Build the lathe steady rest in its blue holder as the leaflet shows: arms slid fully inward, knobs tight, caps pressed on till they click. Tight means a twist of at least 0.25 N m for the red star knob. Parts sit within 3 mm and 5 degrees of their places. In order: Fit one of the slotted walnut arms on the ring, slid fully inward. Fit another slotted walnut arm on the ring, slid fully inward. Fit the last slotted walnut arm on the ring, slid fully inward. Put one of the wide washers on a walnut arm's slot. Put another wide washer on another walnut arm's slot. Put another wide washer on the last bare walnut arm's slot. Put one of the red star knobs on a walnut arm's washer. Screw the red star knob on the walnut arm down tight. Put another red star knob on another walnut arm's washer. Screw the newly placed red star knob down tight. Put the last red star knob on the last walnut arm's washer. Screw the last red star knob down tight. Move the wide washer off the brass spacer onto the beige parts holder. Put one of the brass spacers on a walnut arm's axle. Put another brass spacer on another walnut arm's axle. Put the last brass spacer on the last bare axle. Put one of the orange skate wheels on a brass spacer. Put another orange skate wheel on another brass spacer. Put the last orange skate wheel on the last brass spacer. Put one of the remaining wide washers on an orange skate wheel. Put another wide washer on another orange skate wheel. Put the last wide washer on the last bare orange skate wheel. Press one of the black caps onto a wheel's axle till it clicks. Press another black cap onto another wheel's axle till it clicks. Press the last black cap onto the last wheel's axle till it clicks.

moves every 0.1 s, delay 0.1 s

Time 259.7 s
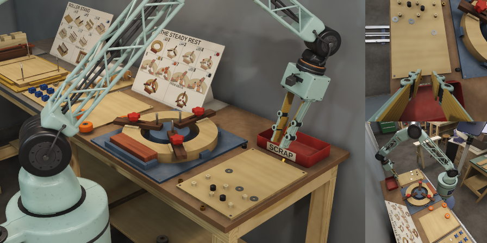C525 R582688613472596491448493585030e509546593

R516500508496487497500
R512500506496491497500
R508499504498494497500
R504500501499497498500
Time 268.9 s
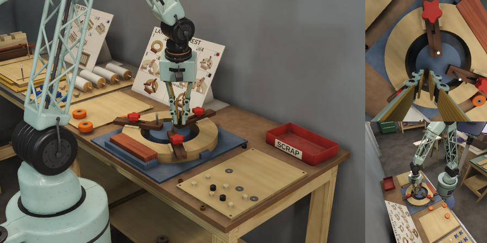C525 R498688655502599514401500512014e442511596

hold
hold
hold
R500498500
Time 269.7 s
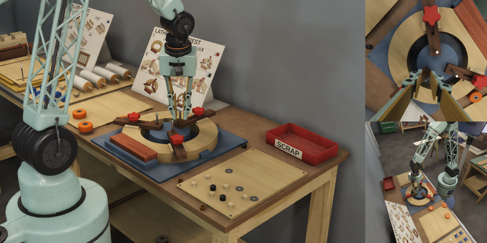C525 R498681655502599514401500512025e439509593

R504467475498507502500
R507484458498511502500
R509498449498512502500
R508506446497510502500
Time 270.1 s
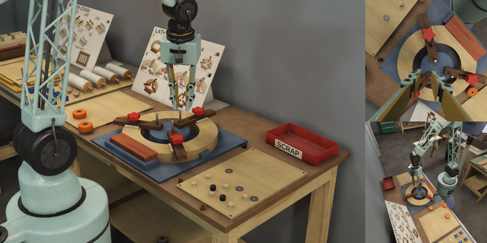C525 R500669640501599513404498526030e429505579

R509511446496510501500
R508511444496510501500
R509511445495510501500
R510512445495510500500
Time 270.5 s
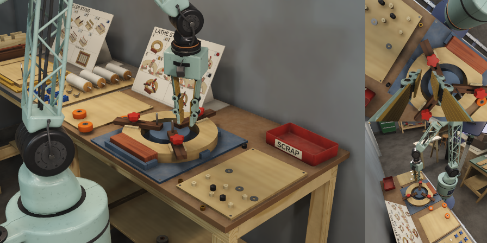C525 R505674616500599511409496540030e429505573

R508511446494509500500
R508511445494510500500
R509512445494510501500
R508512445494510501500
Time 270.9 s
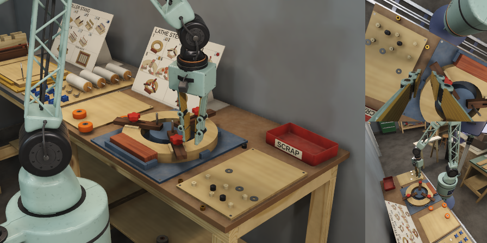C525 R508678596500600509414496551030e431505569

R508511446494510500500
R508510445494510500500
R508511445494510500500
R508511446494509500500
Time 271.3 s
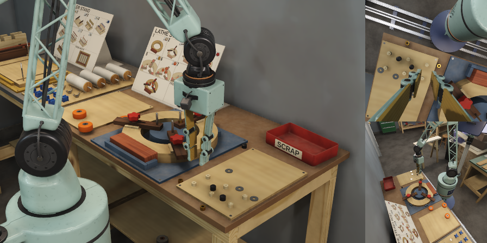C525 R512683569500600506424496565030e438506562

R508510448494509500500
R508510452494509500500
R506508463495507500500
R503505475495504500500
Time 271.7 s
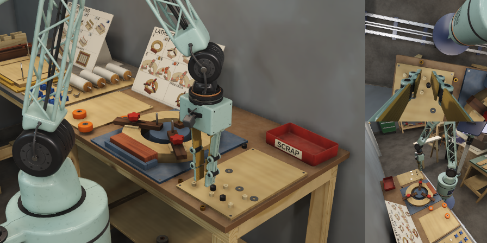C525 R516687550500600504432497574030e445508556

R501502488
R500502496
hold
hold
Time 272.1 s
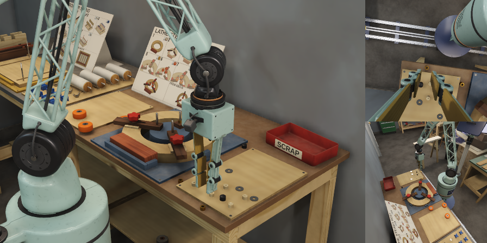C525 R516687547500600501433499575030e446508556

R500500501499502500500
R501500501499504500500
R501500501500504500500
R500500501500503500500
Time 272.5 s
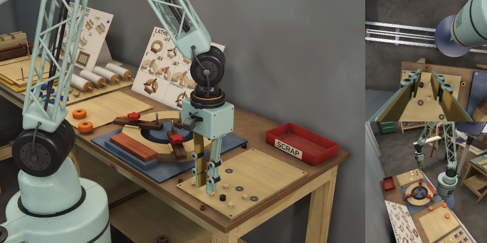C525 R516687547500600500437500577030e446508556

hold
hold
hold
R497507498
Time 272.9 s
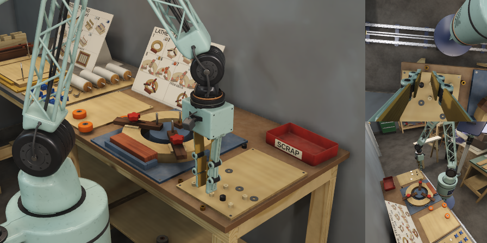C525 R516687547500600500438500578030e446508556

R494515495
R492522493
R491525492
R493522494
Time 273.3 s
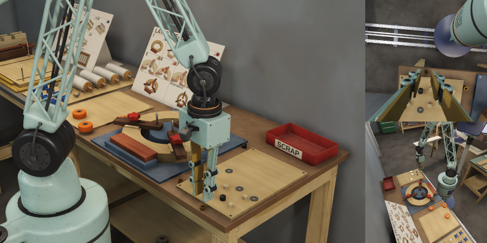C525 R513695545500600500438500578030e450509555

R497517498
R499512500
R500510500
R500505500
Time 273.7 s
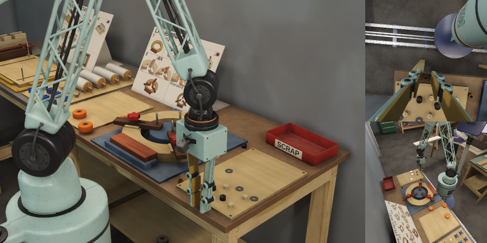C525 R512702544500600500438500578030e459513552

hold
hold
R500500500500500500478
hold
hold
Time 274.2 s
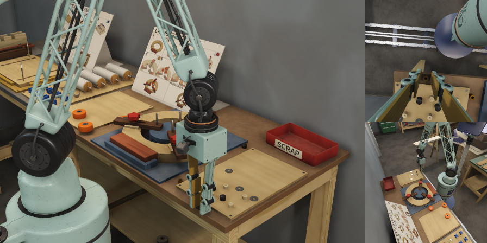C525 R512703544500600500438500578030e459513552

hold
hold
hold
R500499500
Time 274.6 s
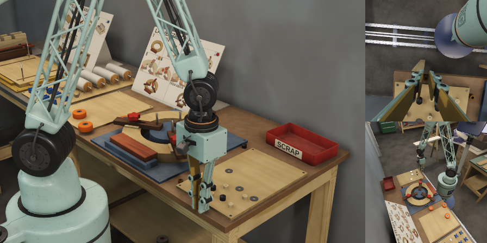C525 R512703544500600500438500578014e459513552

R500490500
R500479500
R500475500
R500479500
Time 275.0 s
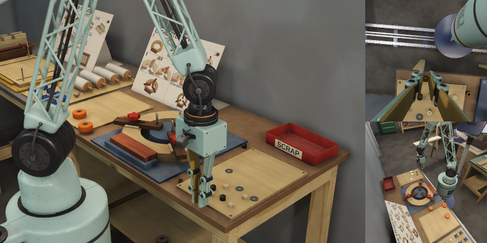C525 R512697544501600500438501578014e454511553

R500488500
hold
hold
hold
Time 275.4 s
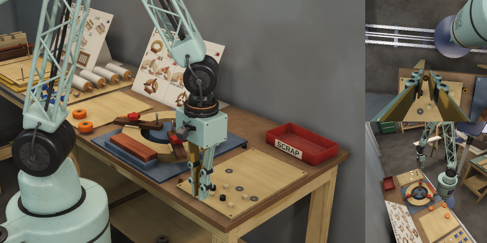C525 R512692544500600500438500578014e448509554

R498497510
R495493521
R491489534
R489487544
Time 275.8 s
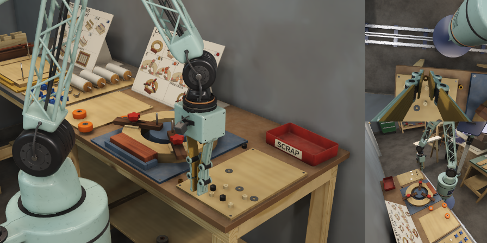C525 R511690550500600498438501578014e446508556

R488485550
R487485552
R487485552
R487485551
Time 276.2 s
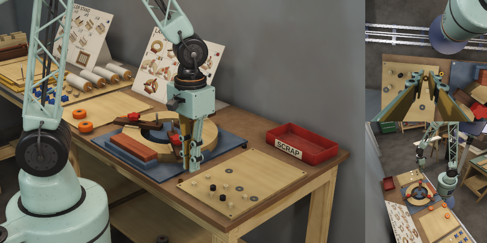C525 R505683574502600496438504578014e432505566

R488486549
R488486549
R487486550
R488486550
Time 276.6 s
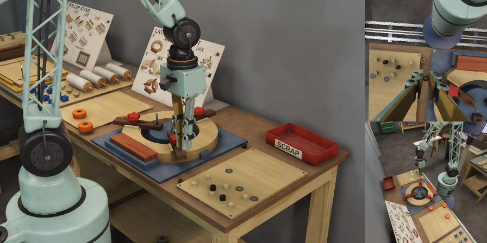C525 R499676596502600496438504578014e425504570

R488486550
R487485551
R487485552
R487486552
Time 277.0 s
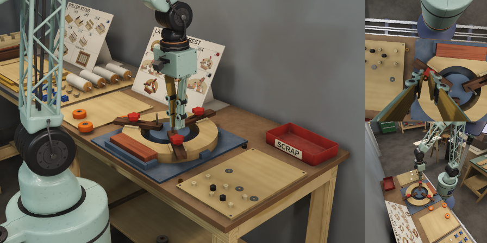C525 R494670618502600497438504578014e421504573

R488496549
R490509544
R494518529
R497519512
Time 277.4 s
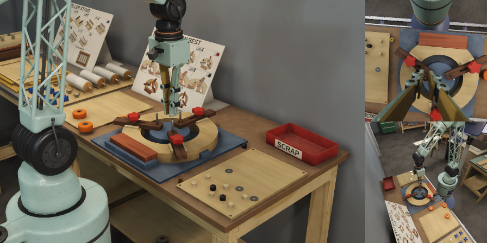C525 R490671635501600497438503578014e424505579

R499514502
R500506500
hold
hold
